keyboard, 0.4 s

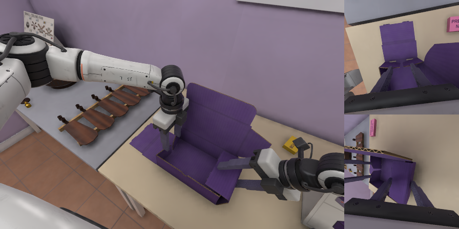R 182 494 219, -50 79 35, 65 61 -46, 68. L -1 486 346, 0 100 1, 56 -1 83, 64. Base. Camera 570, 0 71 70, 100 0 0

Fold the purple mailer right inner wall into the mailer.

R> a12 f8 w8 k5 l8 x8
